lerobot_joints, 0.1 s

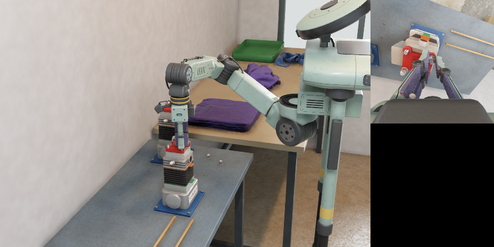R joints 33 114 -69 107 119 -101 -109, 600 192 260, 0 0 -100, -18 98 0, 12. Torso joints 604. Base. Camera 188 1638 992, 24 -88 -40, -97 -25 -3
{"j1.pos": 33.2, "j2.pos": 113.6, "j3.pos": -69.1, "j4.pos": 107.0, "j5.pos": 119.2, "j6.pos": -101.1, "j7.pos": -109.2, "grip.pos": 10, "t1.pos": 603.7, "forward.pos": 0.0, "left.pos": 0.0, "turn_left.pos": 0.0}

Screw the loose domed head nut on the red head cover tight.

{"j1.pos": 33.9, "j2.pos": 115.0, "j3.pos": -69.7, "j4.pos": 107.1, "j5.pos": 120.1, "j6.pos": -100.0, "j7.pos": -81.1, "grip.pos": 7, "t1.pos": 603.2, "forward.pos": 0.0, "left.pos": -0.1, "turn_left.pos": 0.0}
